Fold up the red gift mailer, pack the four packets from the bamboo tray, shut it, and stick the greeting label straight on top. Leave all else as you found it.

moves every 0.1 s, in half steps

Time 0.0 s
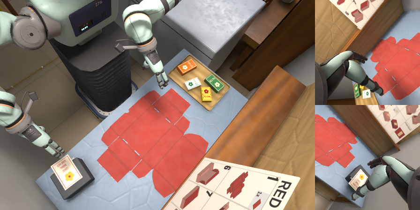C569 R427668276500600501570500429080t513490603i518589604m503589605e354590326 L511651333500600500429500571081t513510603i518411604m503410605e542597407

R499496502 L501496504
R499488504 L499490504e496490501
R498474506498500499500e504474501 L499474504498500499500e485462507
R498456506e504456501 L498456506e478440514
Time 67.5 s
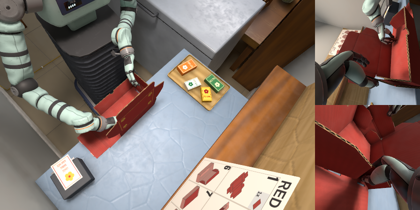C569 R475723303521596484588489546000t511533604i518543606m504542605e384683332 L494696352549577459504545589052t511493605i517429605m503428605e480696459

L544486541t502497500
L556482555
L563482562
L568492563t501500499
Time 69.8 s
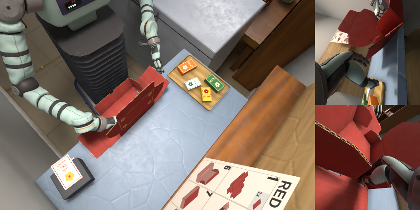C569 R475723303521596484588489546000t511533604i518543606m504542605e384683332 L525710380549577459504545589052t513493604i517429605m503428605e498685491

L501500496e576468502
Le585460497
Le587456491
Le588452481
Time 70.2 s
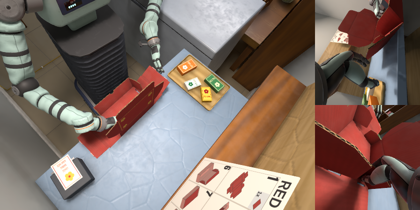C569 R476723303521596484588489546000t511533604i518543606m504542605e384683332 L525710380549576459504545589052t513493604i517429605m503428605e516676490

Le587448472
Le582446466
Le577444459
Le570444451
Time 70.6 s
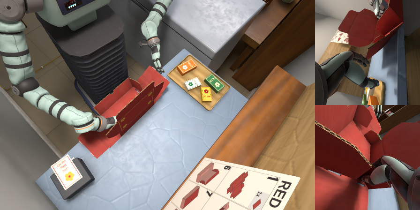C569 R476723303521596484588489546000t511533604i518543606m504542605e384683332 L525710380550576458504546589052t513493604i517429605m503428605e533665483

Le564446446
Le558446441
Le549448437
L498500496i500499500e541450433
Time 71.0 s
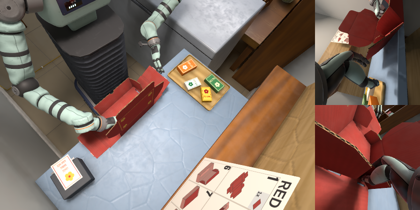C569 R476723303521596484588489546000t511533604i518543606m504542605e384683332 L525710380549576458504546589052t513493604i517429605m503428605e546653470

L488508506499496504500t500506500i500494500m500494500e521478455
L469518519494490508500t500511500i500488500m500489500e492522491
L455522523490488510500t500516499i500485499m500484500
L455520518490486510500t500513499i501487499m500487500
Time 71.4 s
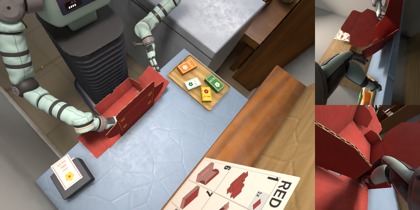C569 R476723303521596484588489546000t511533604i518543606m504542605e384683332 L518714384548576457495551586078t512506604i517415605m503415605e546656466

L459510500488484511500i501491498
L459494477487480513500i500497499
L460480467487476513500e457560483
L461470466487478513500i500501500e455556479
